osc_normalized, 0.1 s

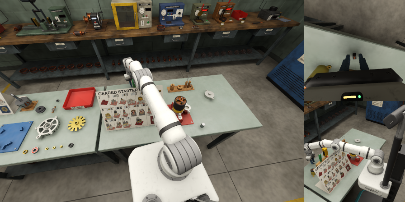R 775 106 30, -13 -3 -99, 23 -97 0, 27. Base. Head -15 53. Camera -4 131 782, 58 -16 -80, -26 -97 0

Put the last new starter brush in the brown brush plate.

[0.002, 0.001, -0.004, 0.000, 0.000, 0.000, 0.52, 0.000, 0.000, 0.000, 0.000, 0.000]
